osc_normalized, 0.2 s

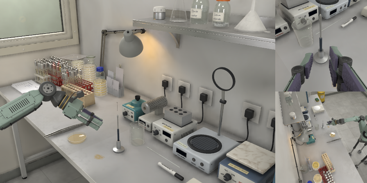R 578 -457 944, 61 -55 -57, -67 -74 -1, 30. Camera 41 -1354 1494, 60 71 -37, 76 -65 0

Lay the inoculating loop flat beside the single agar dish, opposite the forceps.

[0.031, -0.026, -0.025, 0.000, 0.000, 0.000, 0.57]
